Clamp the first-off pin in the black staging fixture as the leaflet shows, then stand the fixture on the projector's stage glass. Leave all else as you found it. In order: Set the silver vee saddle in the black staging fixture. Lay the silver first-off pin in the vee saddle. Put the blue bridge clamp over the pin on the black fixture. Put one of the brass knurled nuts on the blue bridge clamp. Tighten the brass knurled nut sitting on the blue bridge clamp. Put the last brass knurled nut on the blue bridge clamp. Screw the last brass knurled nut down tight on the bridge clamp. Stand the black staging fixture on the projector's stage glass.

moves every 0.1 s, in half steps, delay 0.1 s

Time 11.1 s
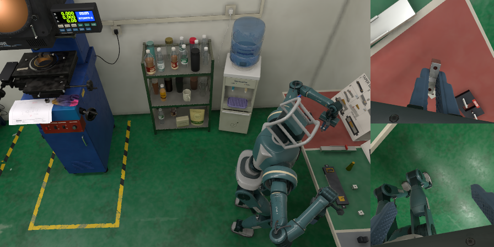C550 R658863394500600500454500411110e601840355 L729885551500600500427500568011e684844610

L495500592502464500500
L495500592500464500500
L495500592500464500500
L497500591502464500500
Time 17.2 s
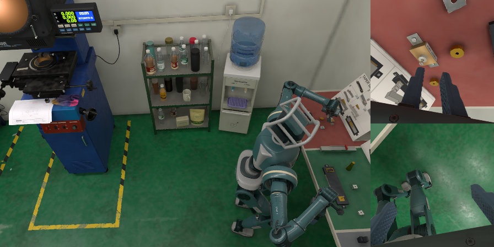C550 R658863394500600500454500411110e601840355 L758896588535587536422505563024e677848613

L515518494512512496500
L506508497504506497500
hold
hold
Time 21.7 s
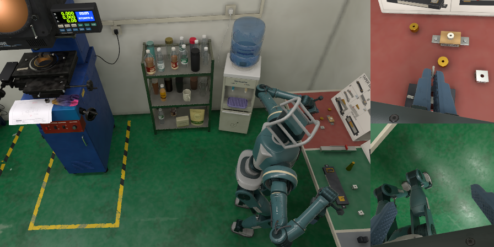C550 R658863394500600500454500411110e602840355 L735892597569571516501522402006e626857616

L468548503474500477500
L478546503479500479500
L484536502484500484500e462514475
L492520499491500491500e482500490
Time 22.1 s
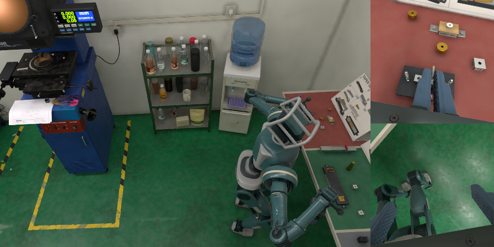C550 R658864394500600500454500411110e602840355 L727902598580560505503504400006e608863607

L498508500
hold
hold
L500506502
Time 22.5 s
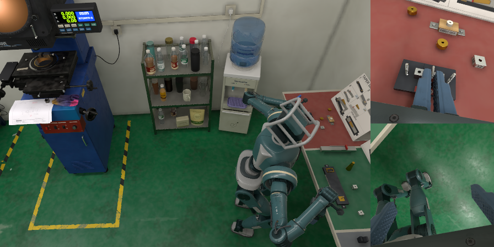C550 R658864394500600500454500411110e601840355 L726904598582557502503500400006e606863606

L501512504
L501514504
L502512502
L502508500
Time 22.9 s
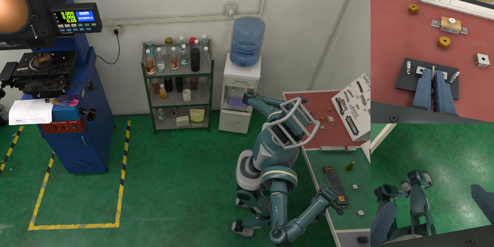C550 R658864394500600500454500411110e601840355 L726906599582557503503500400006e606863606

L502506500
L502506500
hold
hold
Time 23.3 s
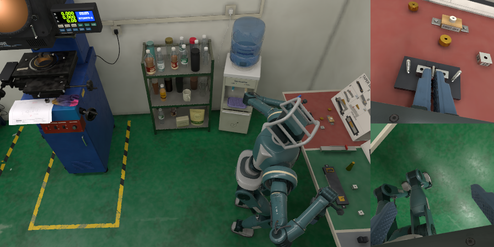C550 R658864394500600500454500411110e601840355 L726908599582557503503500400006e607865606

L502500500500500500511
hold
hold
L500502502
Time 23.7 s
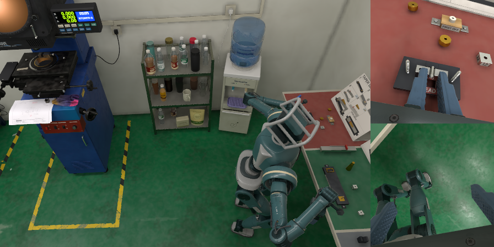C550 R658864394500600500454500411110e601840355 L727908599582557503503500400017e607865606

hold
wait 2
L488492500
L478480501500500502540e481460497
L473466508505504509540
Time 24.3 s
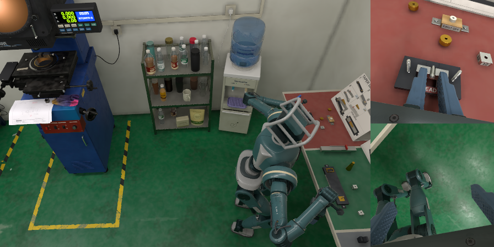C550 R658864394500600500454500411110e601840355 L726908599582557503503500400017e606864606

L478460515512510516540
L485458520517514522540
L492460525518516524540
L496468531518518526540
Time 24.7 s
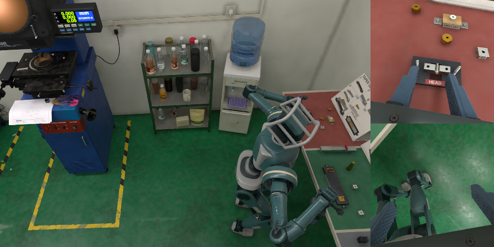C550 R658864394500600500454500411110e601840355 L721899602576565503497507400046e606845607

L495476537518518526540
L494486543516518526540
L493492548514520526535
L493498551514522524500
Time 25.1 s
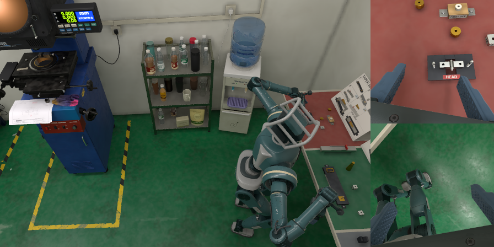C550 R658864394500600500454500411110e601840355 L720894609562578502481518403082e613830608

L494502553514522524500
L494504555514522526500
L494504555512522527500
L492504556510522525500e539510517
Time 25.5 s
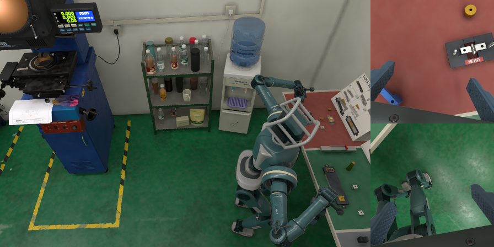C550 R658864394500600500454500411110e601840355 L719894620547588502462522410108e619829611

L492502556510522525500
L494502555508524525500
L494502553508524525500
L491504552506524525500
